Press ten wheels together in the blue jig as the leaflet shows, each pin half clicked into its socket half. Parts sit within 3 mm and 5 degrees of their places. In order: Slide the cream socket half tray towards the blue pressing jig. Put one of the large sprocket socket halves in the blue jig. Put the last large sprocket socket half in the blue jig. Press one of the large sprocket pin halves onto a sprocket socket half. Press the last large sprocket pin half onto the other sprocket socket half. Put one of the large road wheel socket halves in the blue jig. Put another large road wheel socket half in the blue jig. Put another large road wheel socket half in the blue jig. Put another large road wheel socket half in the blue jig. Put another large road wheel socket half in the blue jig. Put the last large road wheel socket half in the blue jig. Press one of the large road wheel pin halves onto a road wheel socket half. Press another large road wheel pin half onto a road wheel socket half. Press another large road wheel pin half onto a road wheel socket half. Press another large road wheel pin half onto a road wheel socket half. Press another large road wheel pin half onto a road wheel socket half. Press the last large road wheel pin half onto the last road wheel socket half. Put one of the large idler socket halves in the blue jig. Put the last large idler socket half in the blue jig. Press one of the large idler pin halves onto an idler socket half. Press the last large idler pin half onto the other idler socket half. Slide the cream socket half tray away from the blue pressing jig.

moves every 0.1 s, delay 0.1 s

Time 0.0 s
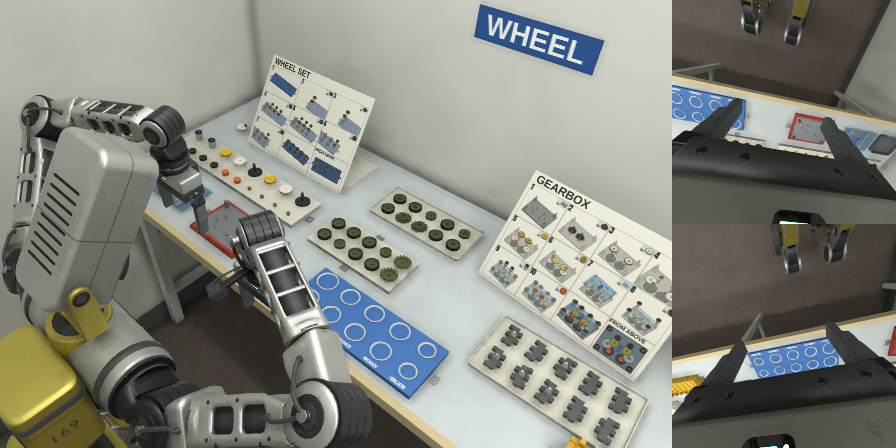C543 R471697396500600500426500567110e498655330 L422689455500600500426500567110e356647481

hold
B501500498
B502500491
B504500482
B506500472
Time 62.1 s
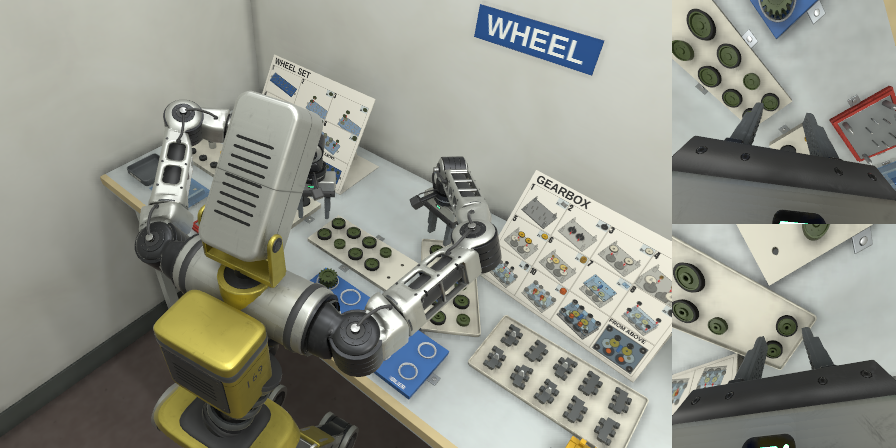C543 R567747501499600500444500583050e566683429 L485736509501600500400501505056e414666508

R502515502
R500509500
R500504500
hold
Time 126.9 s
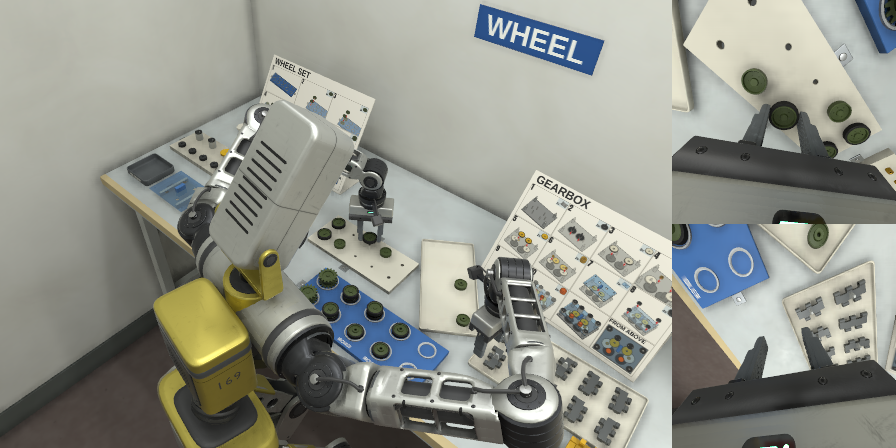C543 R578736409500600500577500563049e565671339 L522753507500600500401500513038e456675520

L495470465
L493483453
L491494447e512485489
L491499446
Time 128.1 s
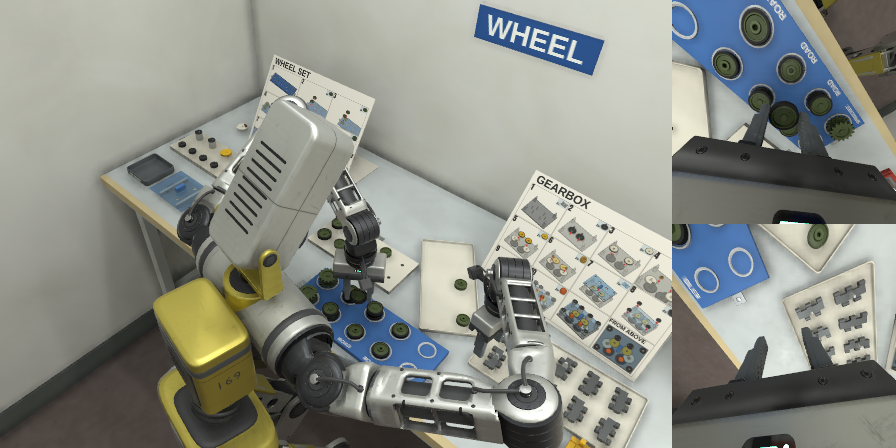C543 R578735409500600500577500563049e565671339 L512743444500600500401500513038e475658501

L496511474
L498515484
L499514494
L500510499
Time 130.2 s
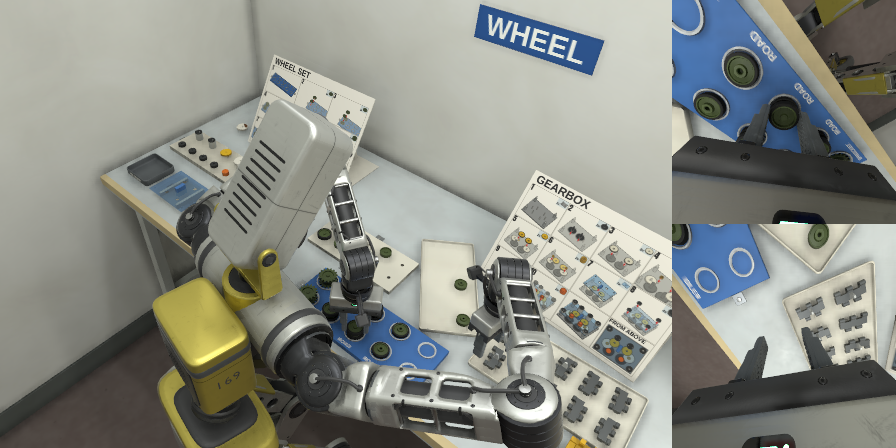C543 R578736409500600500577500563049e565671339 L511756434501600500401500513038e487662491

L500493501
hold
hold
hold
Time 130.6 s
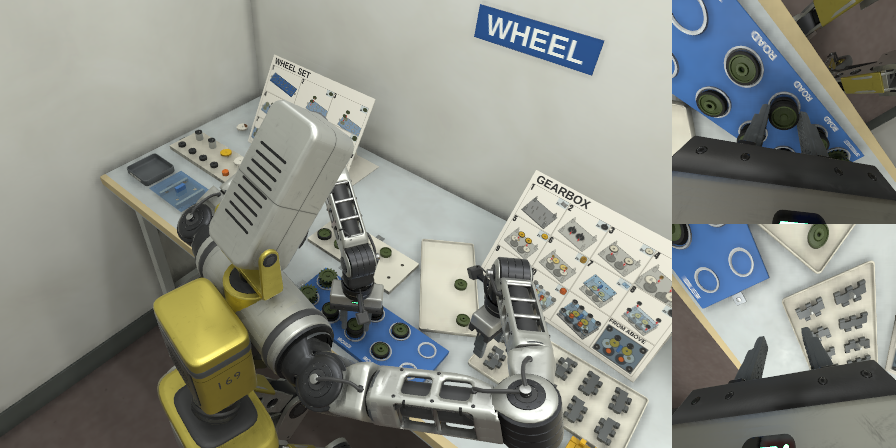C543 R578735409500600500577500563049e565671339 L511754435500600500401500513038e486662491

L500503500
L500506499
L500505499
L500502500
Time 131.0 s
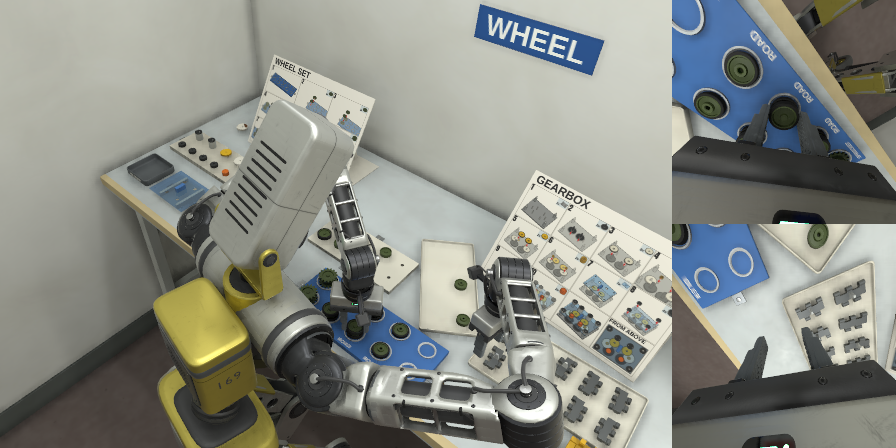C543 R578735409500600500577500563049e565671339 L511755434500600500401500513038e487662491

hold
hold
L500501500500500500512
hold
hold
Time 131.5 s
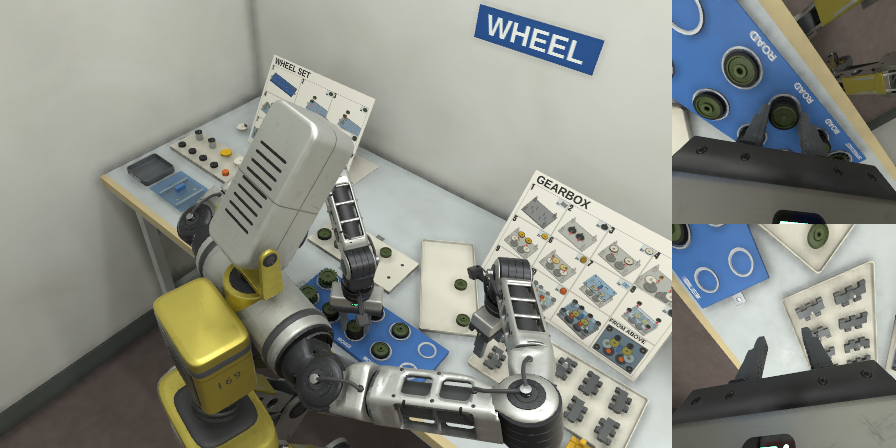C543 R578736409500600500577500563049e565671339 L511756435500600500401500513047e487663491

hold
L500495500
L500487500
L498478507
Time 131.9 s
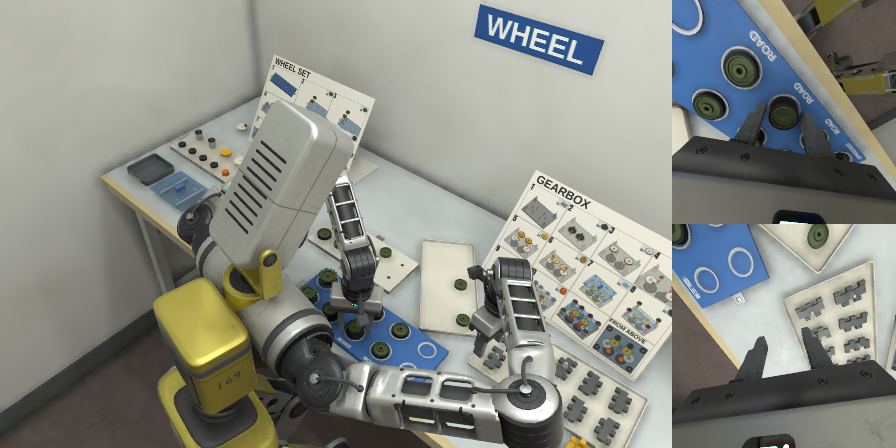C543 R578736409500600500577500563049e565671339 L511755435500600500401500513050e487662491

L495471520
L492473533
L490484543
L488493549e459500532
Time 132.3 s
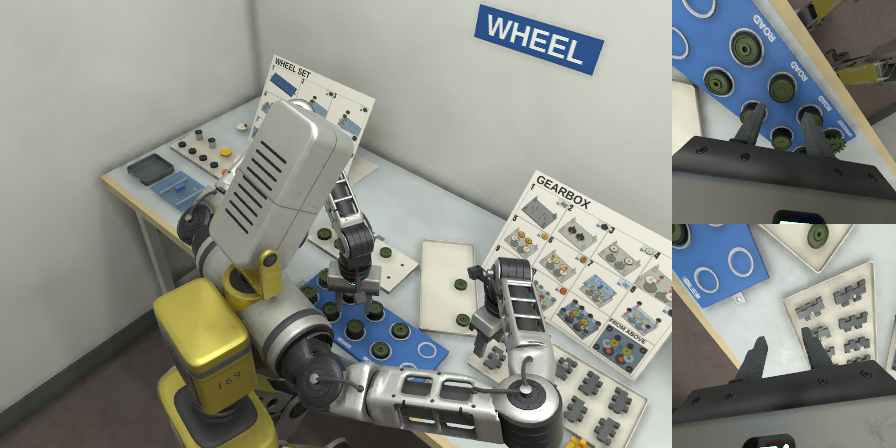C543 R578736409500600500577500563049e565671339 L509744442500600500401500513050e477658499

L488498552e457503530
L488500552
L488501551
L488500551
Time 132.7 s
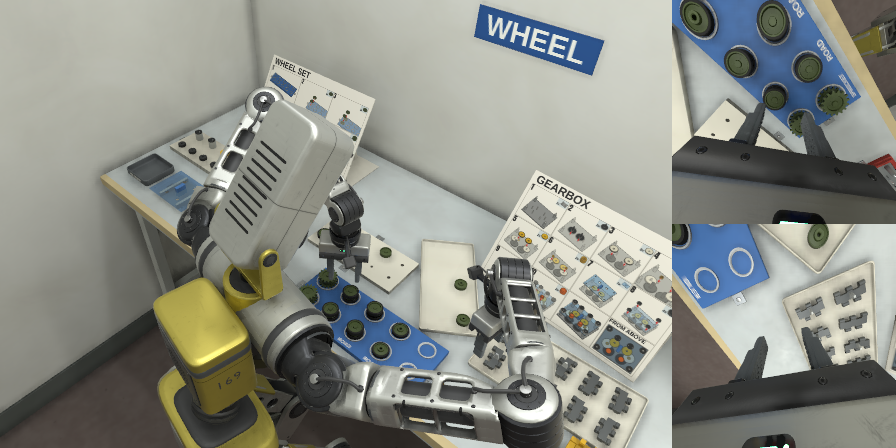C543 R578736409500600500577500563049e565671339 L504742464500600499401500513050e458660513

L488500551501500500500
L488500552e458511512
L488500552
L488500550e464519508
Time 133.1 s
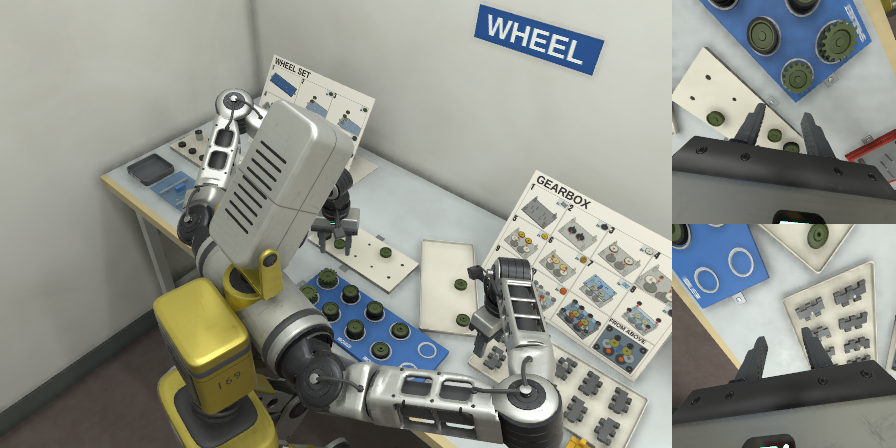C543 R578736409500600500577500563049e565671339 L499743486500600500401500513050e439666521

L489501548e468524508
L490503544e474519505
L491505538e481512502
L493510528e489510501
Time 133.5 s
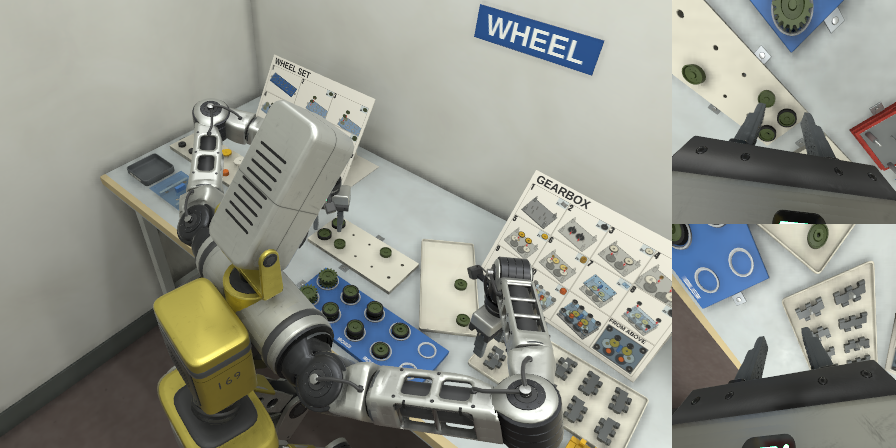C543 R578735410500600500577500563049e565671339 L494743507500600500401500513050e425674524

L496515517e496512502
L499515508e499513503
L500511503e501508502
L500507501
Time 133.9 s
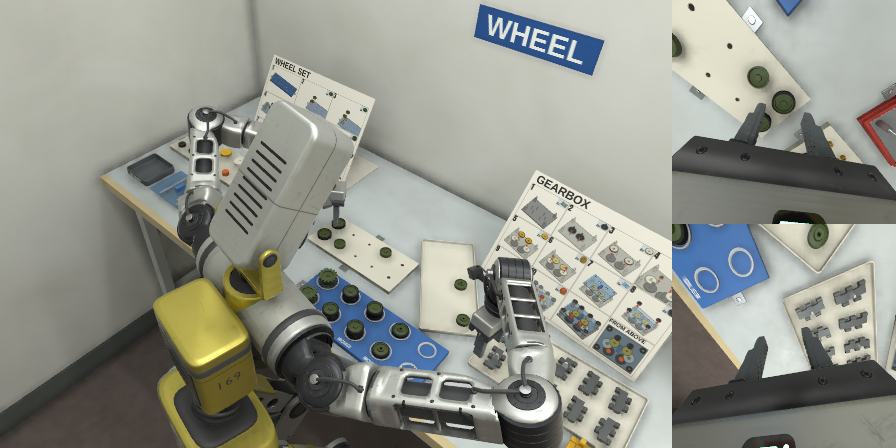C543 R578735409500600500577500563049e565672339 L492748515500600500401500513050e422679525

hold
hold
hold
L500505499
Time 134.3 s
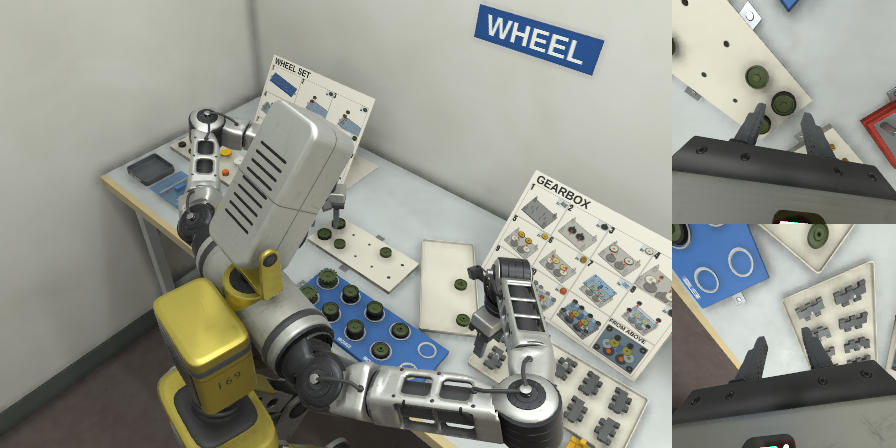C543 R578736409500600500577500563049e565671339 L492750515500600500401500513050e422680525

L500511499
L500516499
L500518500
L500515500
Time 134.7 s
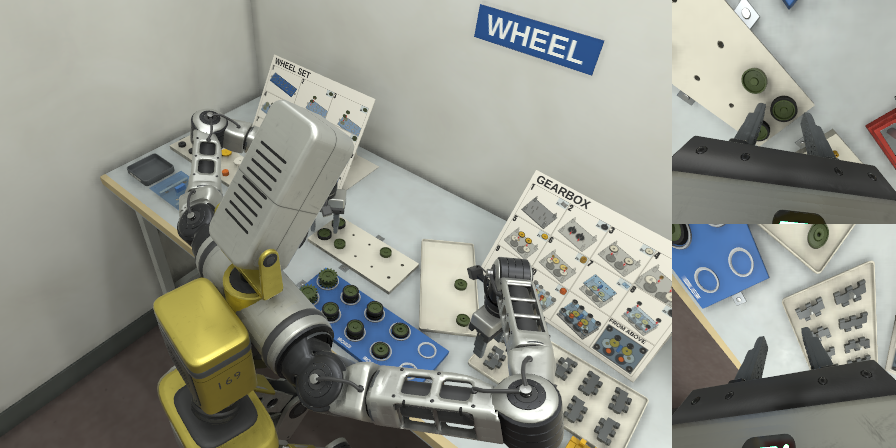C543 R578736409500600500577500563049e565671339 L492755515500600500401500513050e423681525

L500510500
L500505500
hold
hold
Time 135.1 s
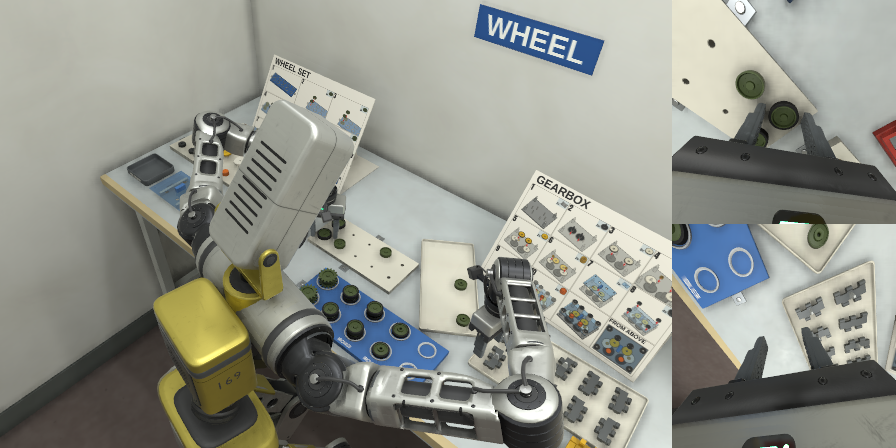C543 R578736409500600500577500563049e565671339 L492759515500600500401500513050e424683526

L500500500500500500460
L500500500500500500460
L500500500500500500460
L500500500500500500490
L500498500500500500490
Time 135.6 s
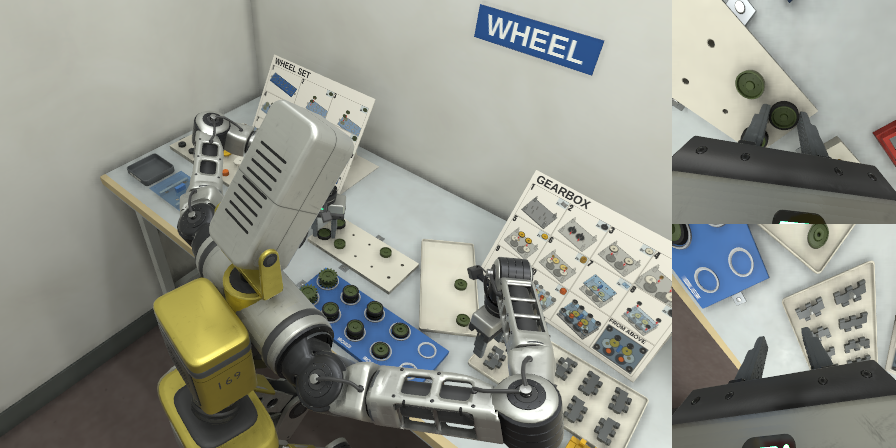C543 R578736409500600500577500563049e565671339 L492759515500600500401500513039e424683526

L500491500500500500490
L501481499
L504470493
L508463485e506482497
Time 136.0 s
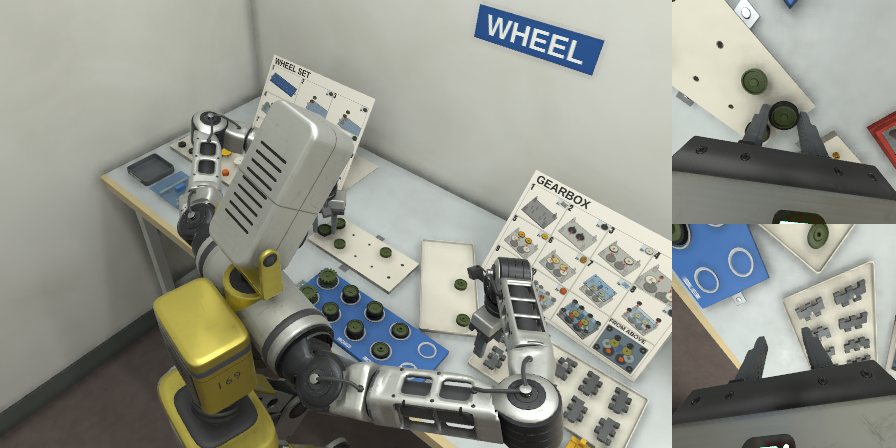C543 R578736409500600500577500563049e565671339 L492754515500600500401500513039e423682525

L515470472
L522483461
L525493456
L526498454e542486494
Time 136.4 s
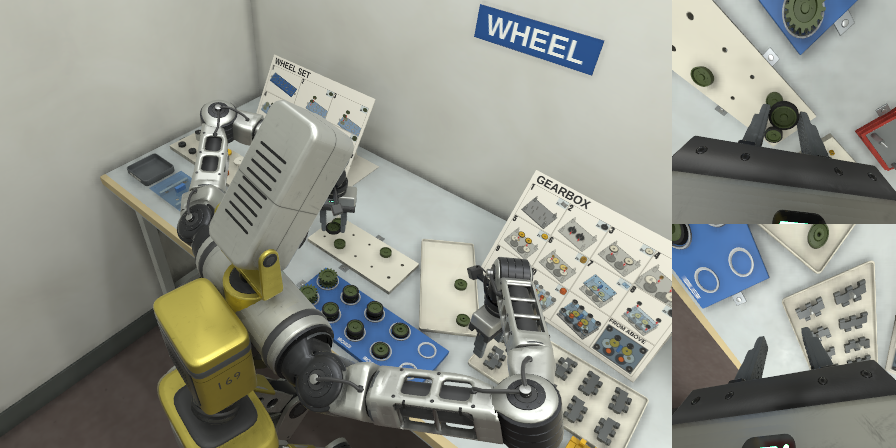C543 R578736409500600500577500563049e565672339 L499743501500600501401499513039e430675524

L526500454e545487490
L526500454e546489487
L526500454e546492484
L526500454e545494481
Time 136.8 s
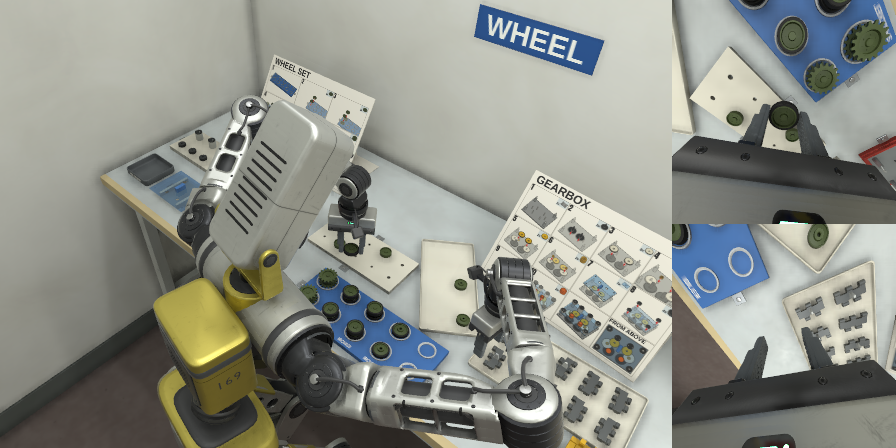C543 R578735409500600500577500563049e565672339 L510742482499600501401499513039e450669520

L527500454e544495478
L526500454e543496475
L526500454e541498472
L526500454e539500469
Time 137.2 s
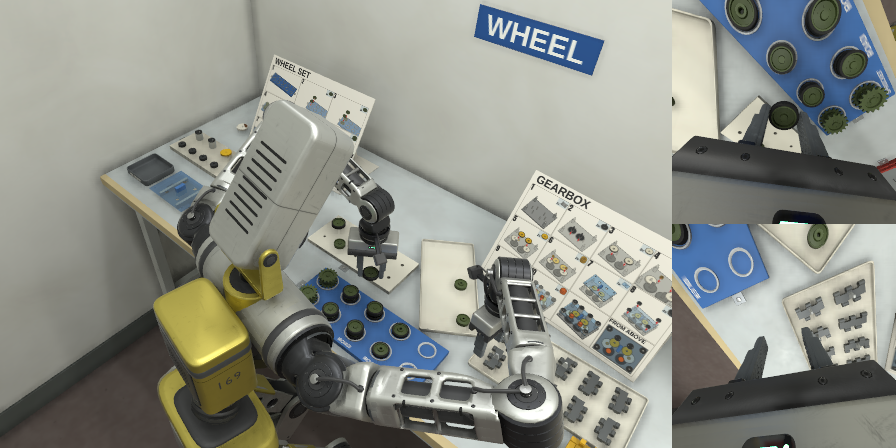C543 R578735409500600500577500563049e565671339 L522743462499600501401499513039e470667510

L525501456e535501468
L524501458
L521503463
L517506469
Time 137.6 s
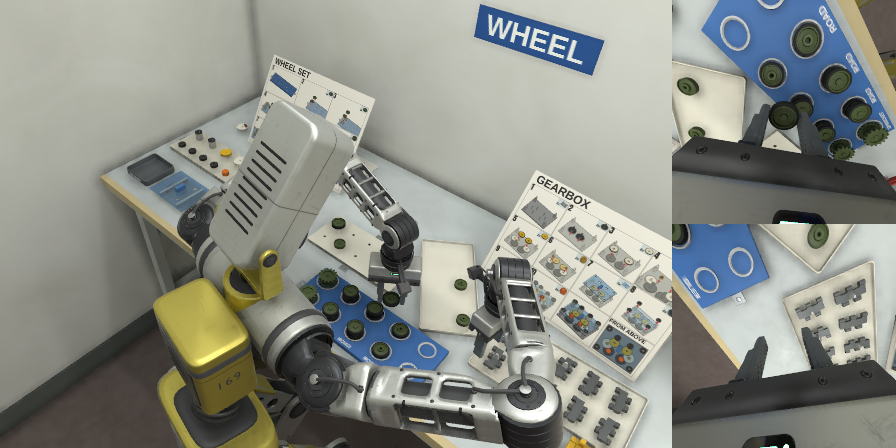C543 R578736409500600500577500563049e565672339 L532743443499600501401499513039e485667496

L511511480
L507514489
L503514496
L501510499
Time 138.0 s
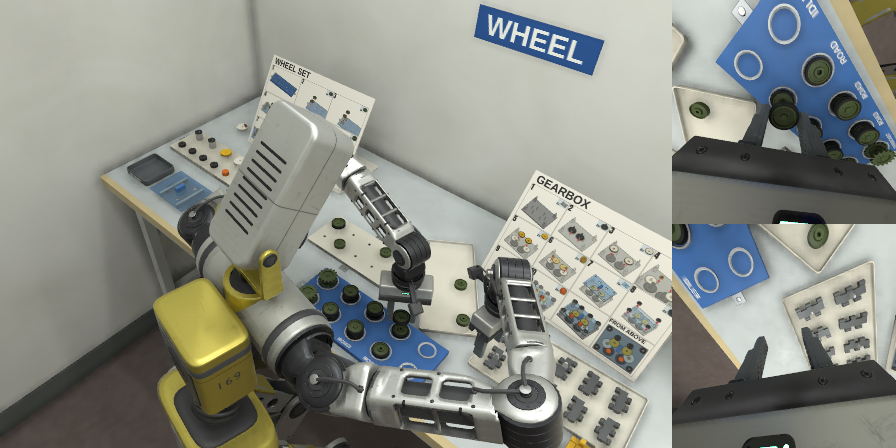C543 R578736409500600500577500563049e565672339 L537748435500600500401499513039e493671488

L500505500
hold
hold
hold
L500503501
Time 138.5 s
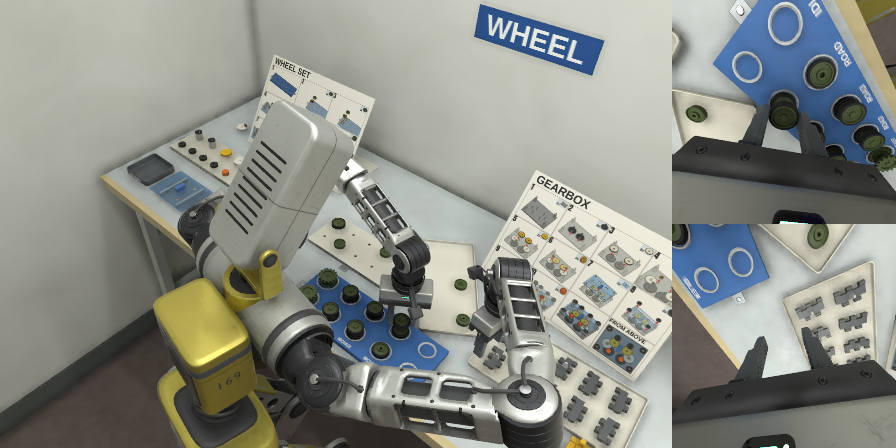C543 R578736409500600500577500563049e565672339 L537750435500600500401500513039e493672488

L501506501
L501508501
L500507500
L500507500
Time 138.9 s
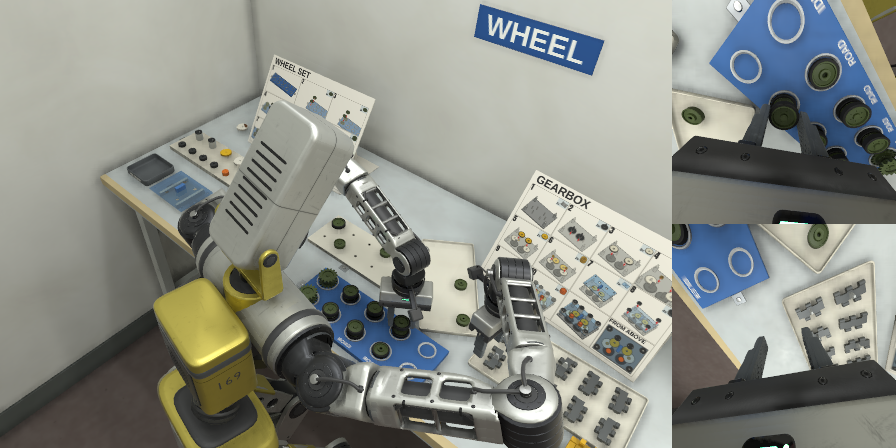C543 R578736409500600500577500563049e565672339 L537752435500600500401500513039e494674488

L500508500
L500509500e501502499
L500510500e501502499
L500509500e501503500
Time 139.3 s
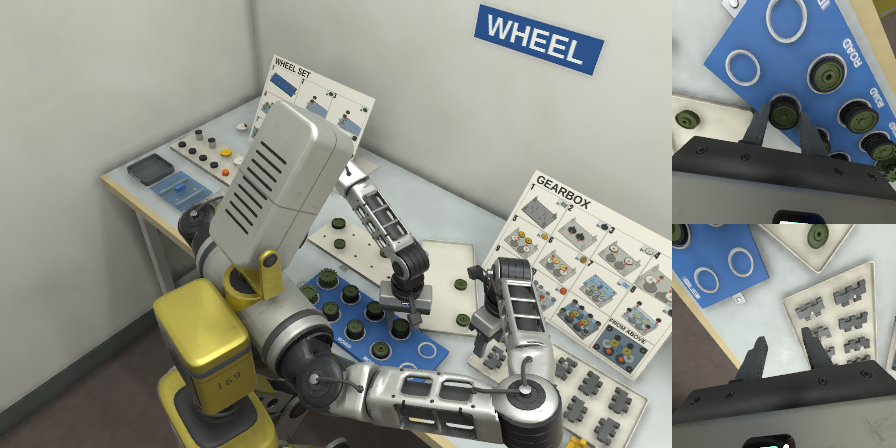C543 R578736409500600500577500563049e565672339 L537755435500600500401500513039e494675488

L500512500e502505499
L499512500
L499510500
L499503500
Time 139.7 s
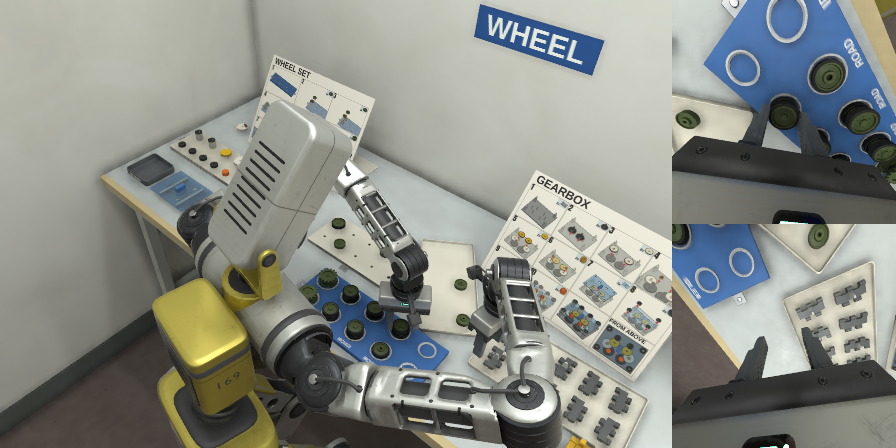C543 R578735409500600500577500563049e565672339 L537756435501600500401501513039e495675487

L499496500
L499494500
L500494500
hold
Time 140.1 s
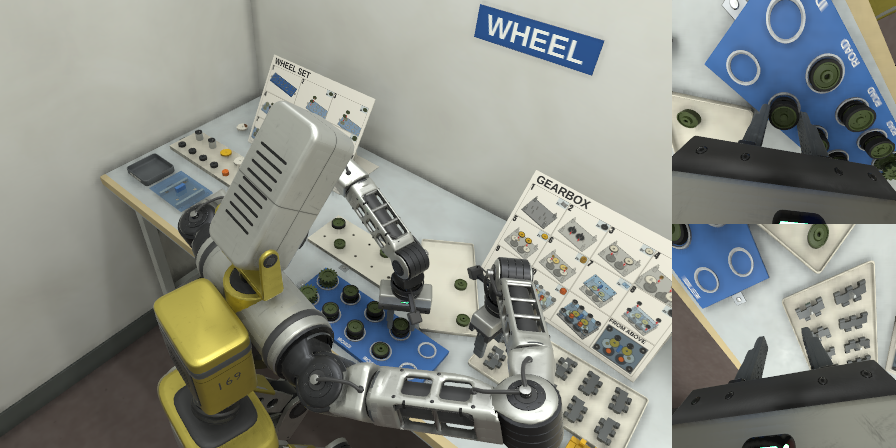C543 R578736409500600500577500563049e565672339 L537754435500600500401500513039e494674488

hold
hold
L500504500
L500507500
hold
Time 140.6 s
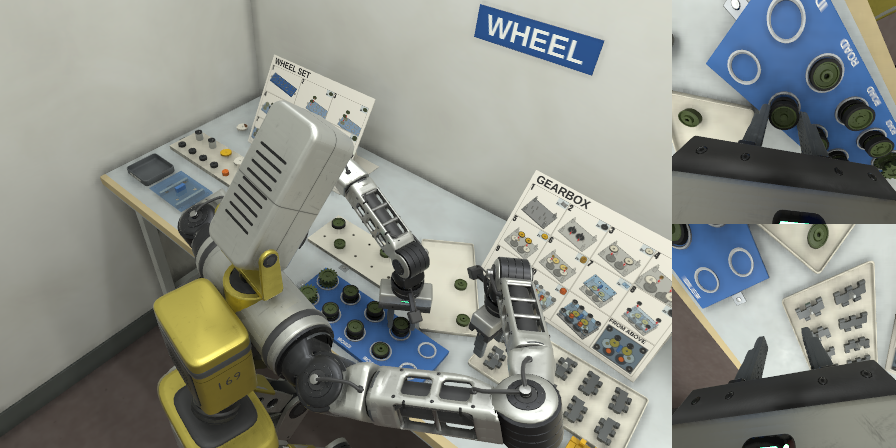C543 R578735409500600500577500563049e565672339 L537754435500600500401500513039e494674488

L500502500
hold
hold
L500501500500500500512
hold
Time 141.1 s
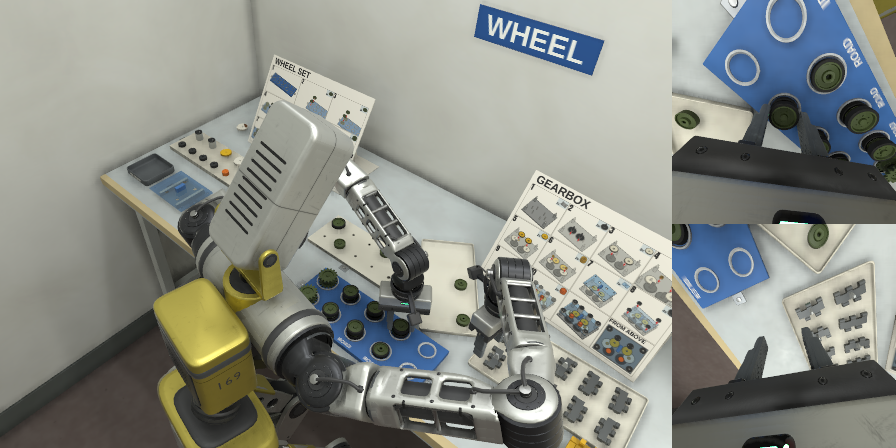C543 R578735409500600500577500563049e565672339 L537755435500600500401500513039e494675488

hold
hold
L500495500
L500486500
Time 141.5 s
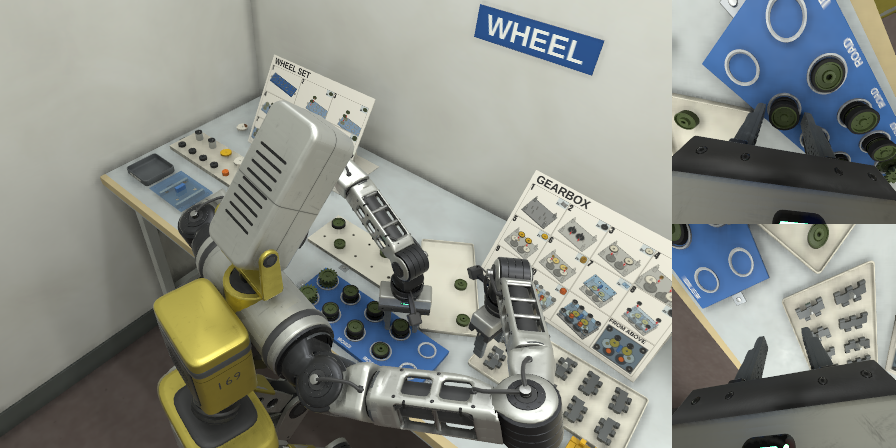C543 R578736409500600500577500563049e565672339 L537756435500600500401500513051e495675488

L497477507
L492470520
L487473534e474483527
L483484543e469488533
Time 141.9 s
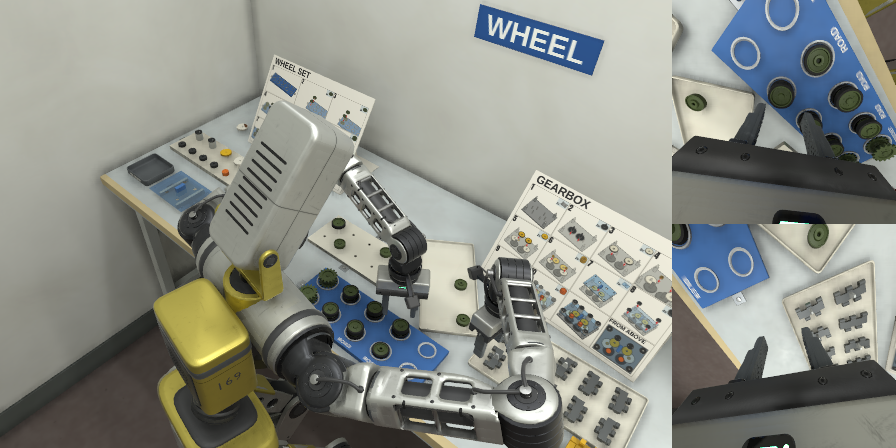C543 R578736409500600500577500563049e565672339 L535745441500600500401500513051e491671491

L481494548e467495534
L480499550e465500534
L480500551e463502531
L480500550e462503528
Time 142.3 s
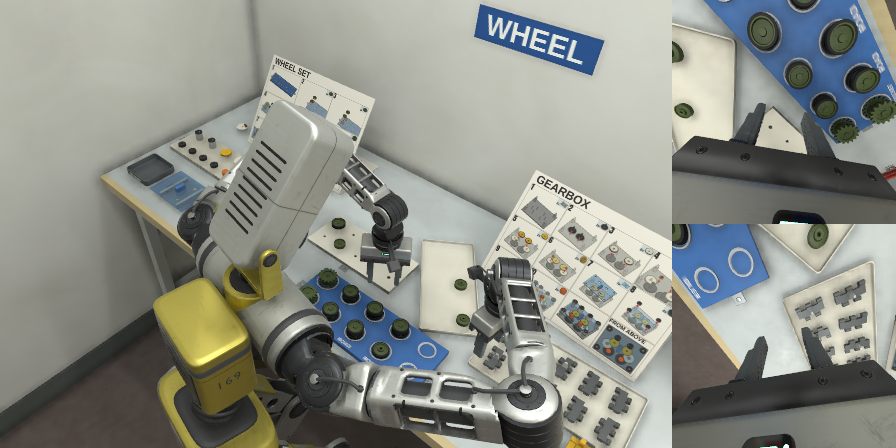C543 R578735409500600500577500563049e565672339 L527742462500600500401500513051e476668506

L480500550e461504525
L481500550e461505522
L481501550e461507519
L480501550e461507516
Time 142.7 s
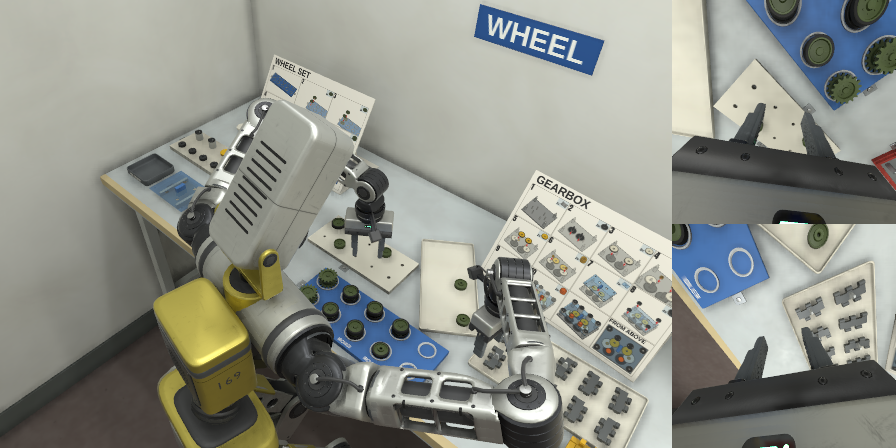C543 R578735409500600500577500563049e565671339 L518742483500600500401500513051e459669517

L480500550e462507513
L481499550500500500500e464508510
L481500549e468508507
L481501548
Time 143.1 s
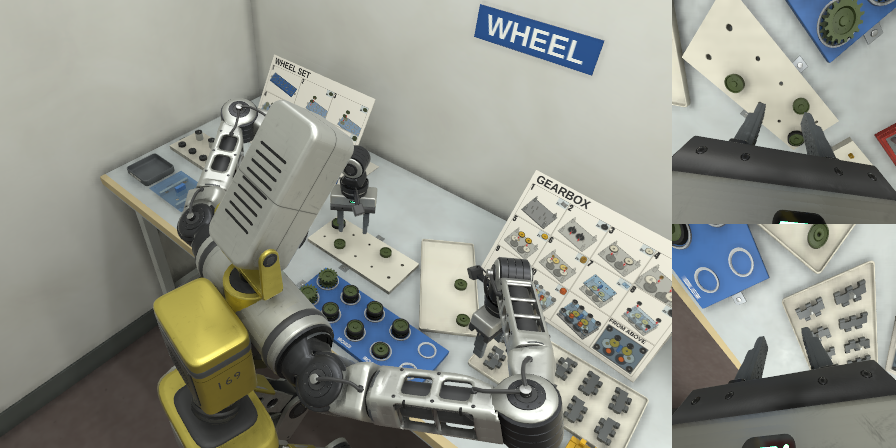C543 R578736409500600500577500563049e565672339 L510742505500600499401500513051e443673523

L483503544
L485506538
L489510528
L493514517
